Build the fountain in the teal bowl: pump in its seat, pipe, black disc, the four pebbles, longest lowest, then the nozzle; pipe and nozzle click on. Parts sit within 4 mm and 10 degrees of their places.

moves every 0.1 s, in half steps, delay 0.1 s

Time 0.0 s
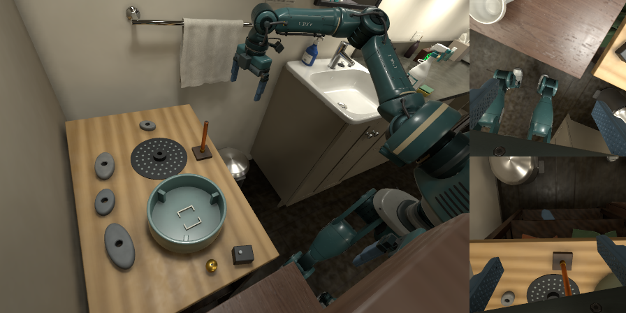C547 R529603421499600501565501424110e604542426 L586595272500600500435500576110e648543230

hold
B500499501
B499496505
B499491510
B498486515
B498482519
B497478523
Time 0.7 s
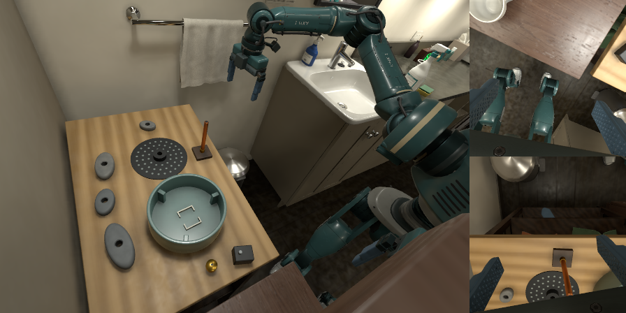C547 R525603419499600501567501425110e599542427 L586595272500600500433500574110e648543232

B496474528
B496470532
B496468535
B496465537
B496463539
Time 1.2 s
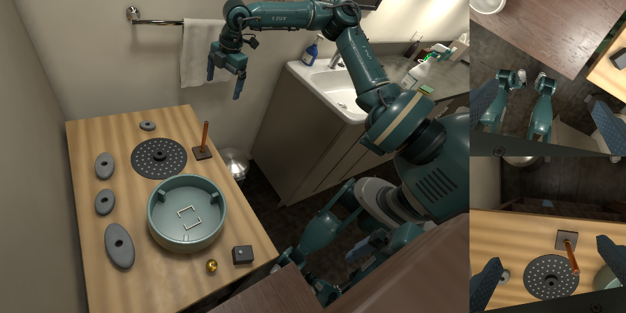C547 R508603415499600501574501433110e581542430 L584595275500600500426500567110e650543241

B496462541
B496461543
B495460543
B495460543
B495461542
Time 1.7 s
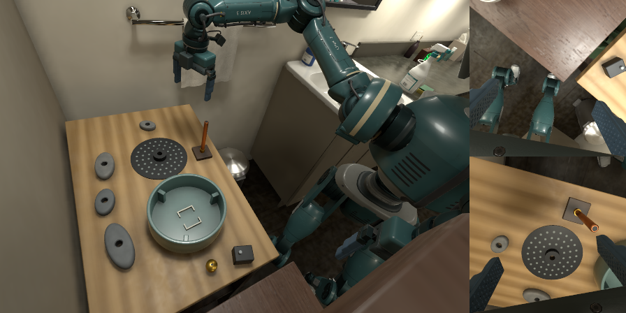C547 R485603405499600501583501445110e555542431 L580595278500600500416500555110e651543254

B496462541
B496464539
B496466537
B496469534
B496472531
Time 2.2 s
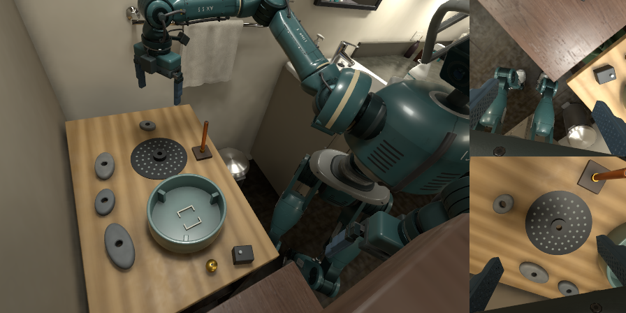C547 R464603392499600500590501457110e529542428 L576595280500600500409500542110e650543267

B497475527
B497479522
B498483517
B498488513
B499493509
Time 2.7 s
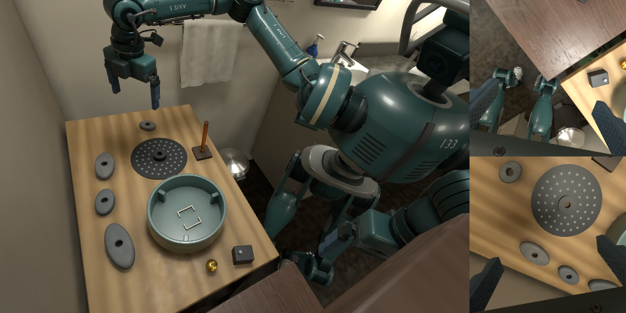C547 R452603383499600500594501465110e513542424 L574595281500600500406500534110e649543275

hold
hold
hold
hold
hold
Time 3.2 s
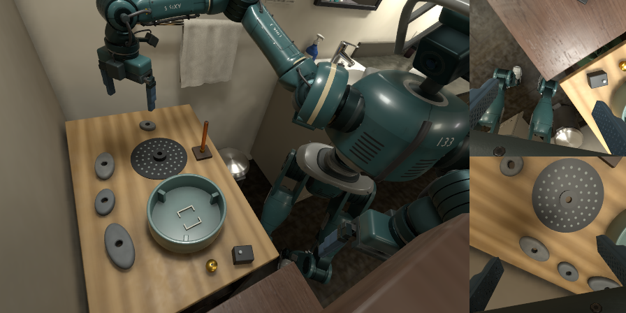C547 R450603381499600500594501467110e511542423 L574595281500600500405500532110e649543276

R515506487500484500468 L528498502
R531514474499468499500 L560494504
R547518462500452500500 L585490507
R556520456500440500500 L595490508
R558522451500434500500 L601492508
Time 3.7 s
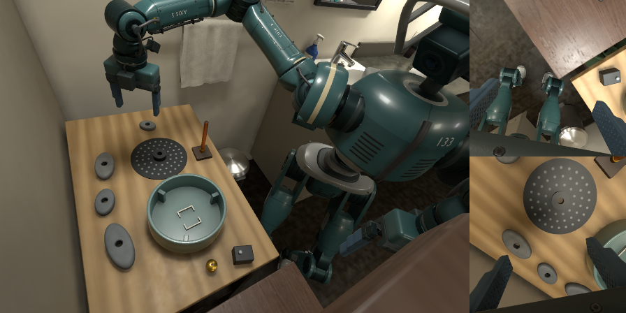C547 R457606375500600500600501492083e512542424 L586594283499600499405500532110e659542274

R560520449499434499500 L601492508e598494496
R560516446500434500500e492516503 L582492507e581494502
R560512446500434500500e489518500 L561494506
R558512448500434500500e486518495 L531498502
R558512448499434499500
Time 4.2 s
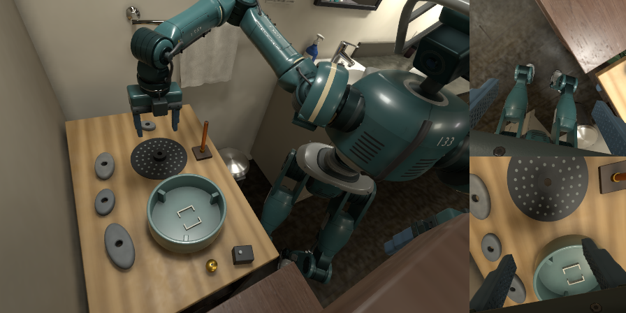C547 R472611362500600500587500550078e511545425 L607592284499600499405500532110e681541273

R560512446499434499500 L500500500
R560510446500434500500
R560510446500434500500
R560512446499434499500
R558514448499434499500
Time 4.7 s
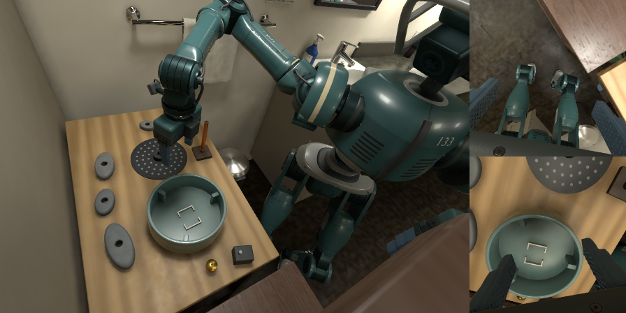C547 R487614347500600500543500590078e505550421 L608592284500600499405500532110e682541273

R558514448500434500500
R560516446500436500500
R560518446500436500500
R558520448499434499500
R557520449499434499500
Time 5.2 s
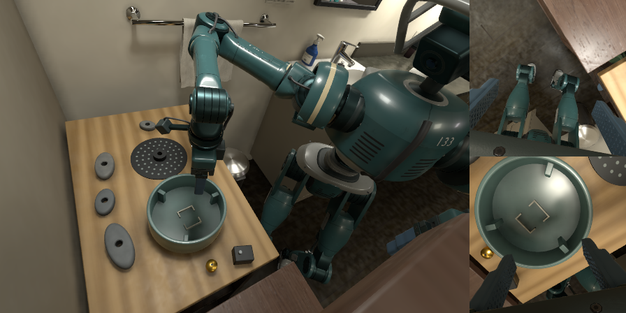C547 R503618334500600500485500599078e495562409 L608592284500600499405500532110e682541273

R557524449500434500500
R558528451500434500500
R558530451499434501500 L500500500
R557532452499436501500
R556534453500436500500e505562425
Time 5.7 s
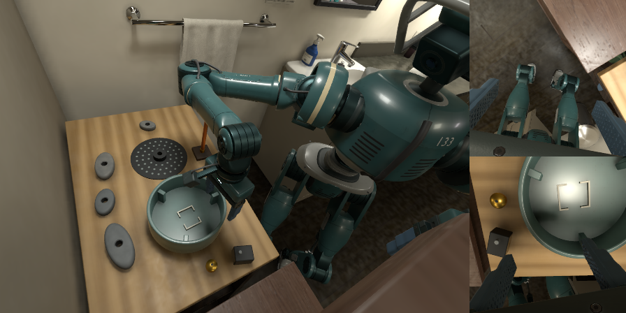C547 R516624322500600500436500577078e490585390 L607592284500600499405500532110e682541273

R554538455500434500500e507542432
R553540456499434499500e510530438
R551542458499434499500e514534442
R550544459500436500500e517534442
R547546462499438501500e520536447
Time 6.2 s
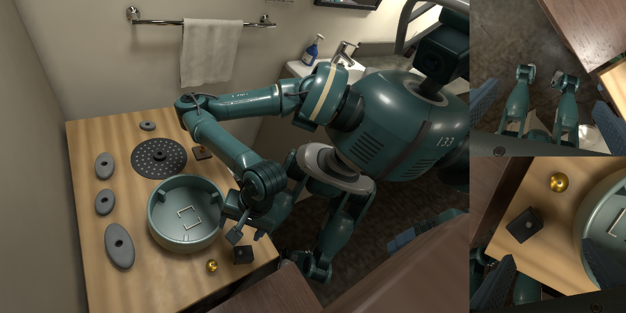C547 R531635309500600500402500522078e492598372 L608592284500600499405500532110e682541273

R539538471497450500500
R528528480499462499500
R517518488500478500500
R510510493500488500500
hold
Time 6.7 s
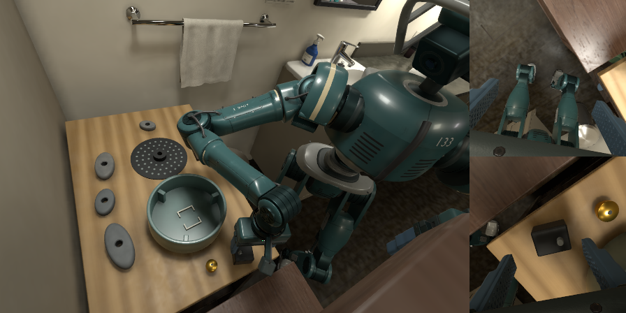C547 R539643303500600500401500486078e496604362 L607592284500600499405500532110e682541273

hold
R500500500
hold
R500504500
R494522503
R489542506500498500500
R489550506
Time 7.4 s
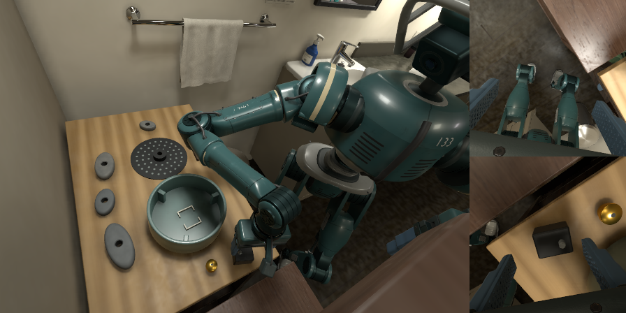C547 R539644303500600500401500485078e496605363 L608592284500600499405500532110e682541273

R493548502
R497540500
R500528500
R500514500
hold
